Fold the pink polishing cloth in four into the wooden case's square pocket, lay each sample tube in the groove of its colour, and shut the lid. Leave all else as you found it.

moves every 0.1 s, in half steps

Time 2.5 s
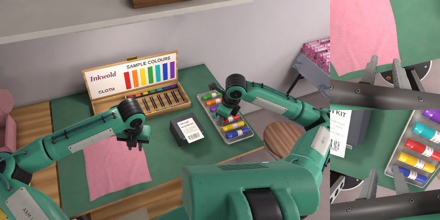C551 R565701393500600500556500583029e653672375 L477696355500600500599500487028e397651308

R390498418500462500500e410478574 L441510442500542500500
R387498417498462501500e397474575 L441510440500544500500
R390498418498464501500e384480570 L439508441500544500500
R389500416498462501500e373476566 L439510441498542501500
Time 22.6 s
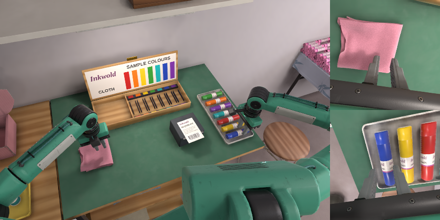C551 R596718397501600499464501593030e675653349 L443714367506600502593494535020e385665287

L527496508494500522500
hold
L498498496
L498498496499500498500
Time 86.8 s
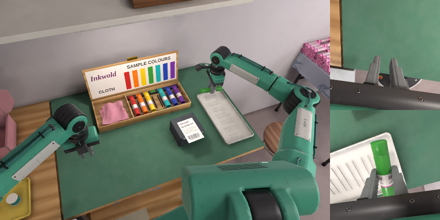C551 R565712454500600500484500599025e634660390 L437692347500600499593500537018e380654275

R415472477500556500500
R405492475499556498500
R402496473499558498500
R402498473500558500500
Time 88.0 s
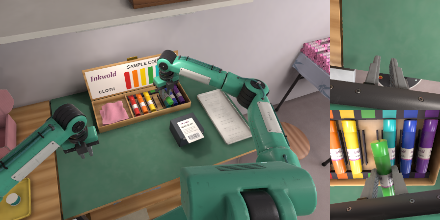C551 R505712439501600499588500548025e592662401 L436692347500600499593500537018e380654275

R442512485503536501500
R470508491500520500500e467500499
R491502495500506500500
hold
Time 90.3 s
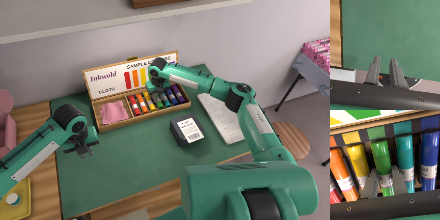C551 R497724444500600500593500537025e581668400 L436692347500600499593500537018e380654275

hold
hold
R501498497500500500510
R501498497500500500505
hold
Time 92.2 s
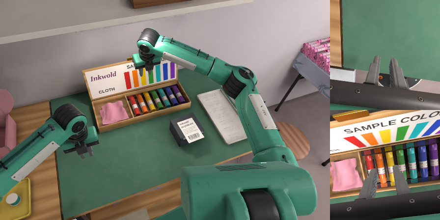C551 R481678446489596527593500537030e574647400 L436692347500600499593500537018e380654275

R440420549526500511500e443454487
R441440566525500509500
R451466566520500507500
R465482556516500506500
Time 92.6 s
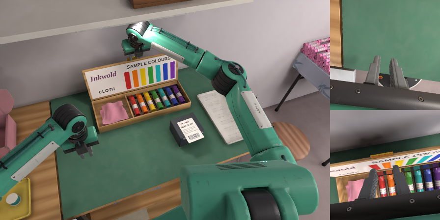C551 R469667459484590541593499537030e562639397 L436692347501600499593500537018e380653275

R483492533510500504500
hold
R503498501
hold
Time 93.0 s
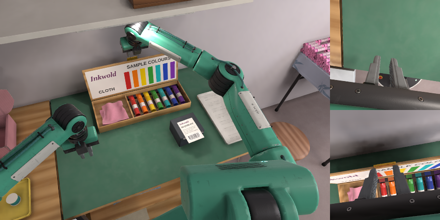C551 R468666462483588544593499537030e559639396 L436692347500600499593500537018e380653274

hold
hold
hold
R503508501500500500532
R500516506
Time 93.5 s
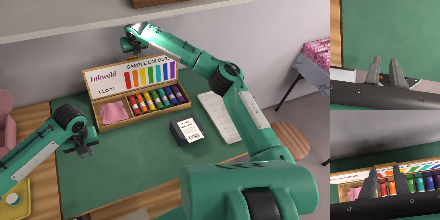C551 R468667462483588544593499537038e559640396 L436692347501600499593500537018e380653274

R498522510
R498520510501502502500
R499520507
R501518508
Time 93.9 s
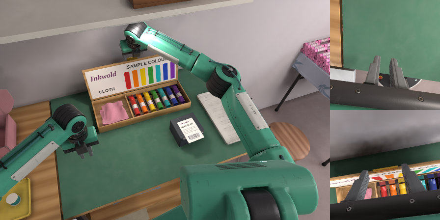C551 R467672464483588544593500536062e557642396 L436692347501600499593500537018e380653274

R499518509
R499518507
R499510503
hold
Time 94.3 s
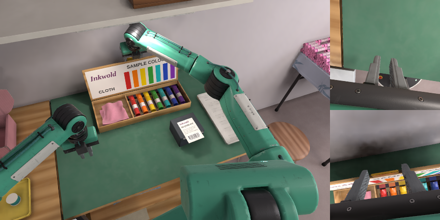C551 R466675466483588544593500536062e556644396 L436692347501600499593500537018e380653274

hold
hold
R502500499500500500497
hold
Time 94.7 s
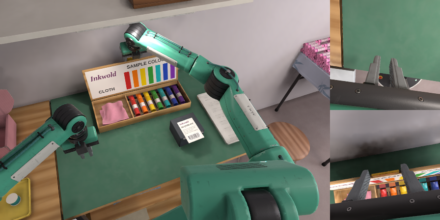C551 R466675466483588544593500536059e556644396 L436692347501600499593500537018e380653274

R504500500500500500497
hold
R504500498500500500497
hold
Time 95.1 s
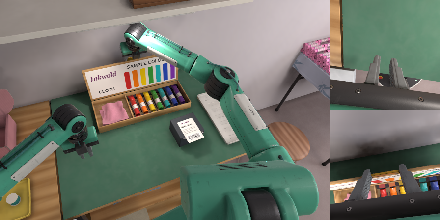C551 R466675466483588544593500536053e556644396 L436692347501600499593500537018e380653274

R502500499500500500497
hold
R502500499500500500497
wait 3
R513496475
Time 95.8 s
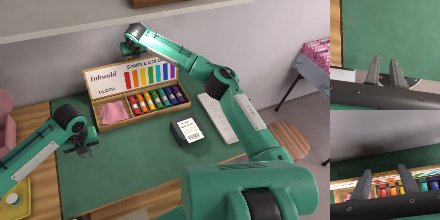C551 R466675466483588544593500536050e556644396 L436692347501600499593500537018e380653275

R522494450e547500513
R532496426501500502500e566500518
R536500416
R537510411500500500500
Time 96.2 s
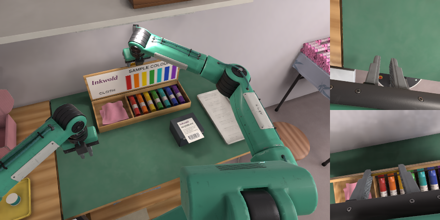C551 R471674453482588545593500536050e569644399 L436692347501600499593500537018e380654274

R537518411
R534530414500500500500
R533538419e545518505
R531548422500500500500
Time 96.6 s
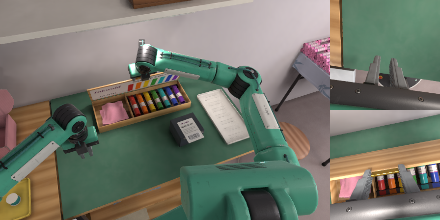C551 R478680436482587546593500536050e580648401 L436692347501600499593500537018e380654275

R530554427
R527562435500500500500
R525570440
R522574448501500502500
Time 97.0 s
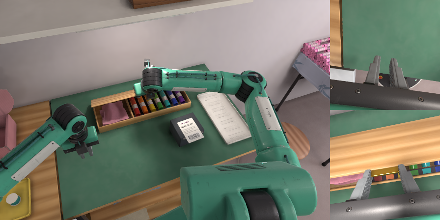C551 R483693422482586547593500536050e586654401 L436692347501600499593500537018e380654275

R518578456e514538498
R514574466
R510566476500500500500
R506556484
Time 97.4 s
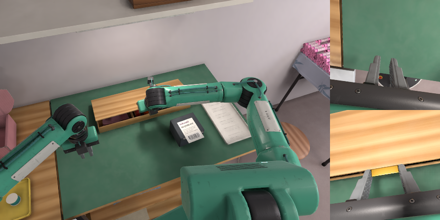C551 R486708415481586547593500536050e589662401 L436692347500600499593500537018e380654275

R504546488
R503532492
R502526495
R502520495500502500500
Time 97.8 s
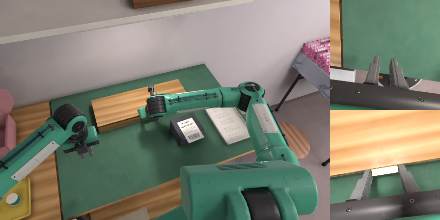C551 R487717414481586547593500536050e590667400 L436692347500600499593500537018e380654275

R502516495
R500510496500500500500
hold
hold
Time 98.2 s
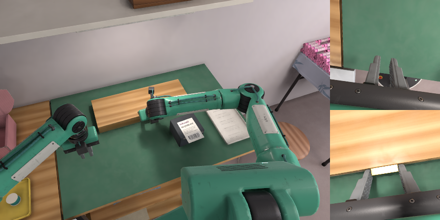C551 R487719414481586548593500536050e590668400 L436692347500600499593500537018e380654275

hold
R502498499500500500500
hold
hold
hold
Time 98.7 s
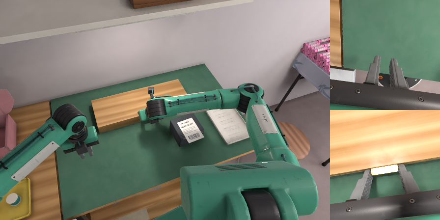C551 R487719414481585548593500536050e590668400 L436692347501600499593500537018e380654275

R500498500500500500520 L502498499500500500540
L502498499500500500540
L502498499500500500540
R501498497 L501498497501500502528
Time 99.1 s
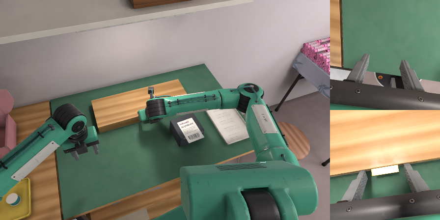C551 R487719414481586548593500536070e589668400 L436692347501600499593500537058e380654275

hold
hold
hold
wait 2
R505484491
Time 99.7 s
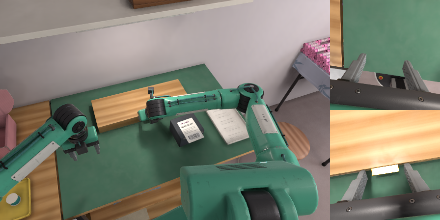C551 R487719414481586548593500536070e589668400 L436692347500600499593500537069e380654275

R509468479
R516444465498502501500
R519428453
R522420448e502460504
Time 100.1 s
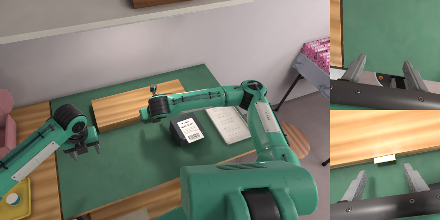C551 R490707406481586548593501536070e591664401 L436692347500600499593500537069e380654275

R521422446499500498500
R518436454
R514452466497500499500
R509472481
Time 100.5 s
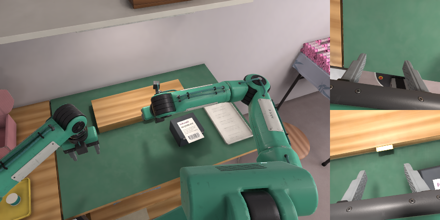C551 R493695398482586547593501536070e591657401 L436692347500600499593500537069e380654275

hold
hold
hold
hold
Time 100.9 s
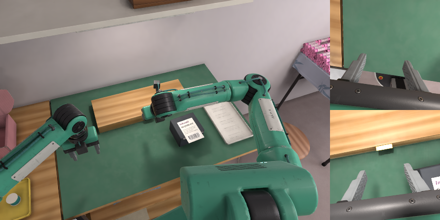C551 R493694397482587547593500536070e591657401 L436692347500600499593500537069e380654275

hold
hold
hold
hold
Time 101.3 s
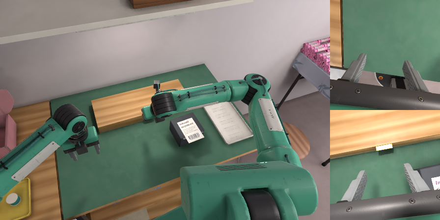C551 R493694397482587547593500536070e591657401 L436692347500600499593500537069e380654275

done
